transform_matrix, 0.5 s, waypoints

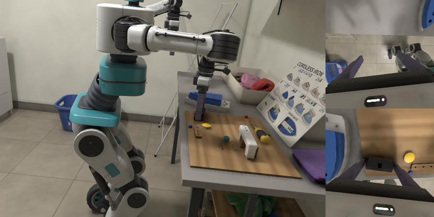R 378 -101 29, 0 0 -100, -37 -93 0, 111. L 299 356 212, 0 0 -100, 0 -100 0, 128. Base. Camera 30 -1151 451, 16 92 -36, 99 -13 10
right matrix: 0.931 -0.366 0.004 0.378 -0.366 -0.931 -0.001 -0.101 0.005 -0.001 -1.000 0.029; gripper: 0.111
left matrix: 1.000 0.000 0.000 0.299 0.000 -1.000 0.000 0.356 0.000 0.000 -1.000 0.212; gripper: 0.128
base: 0.000 0.000 0.000

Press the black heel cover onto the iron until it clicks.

right matrix: 0.931 -0.366 0.005 0.377 -0.366 -0.931 0.000 -0.100 0.005 -0.002 -1.000 0.028; gripper: 0.071
left matrix: 1.000 0.000 0.000 0.300 0.000 -1.000 -0.001 0.355 0.000 0.001 -1.000 0.211
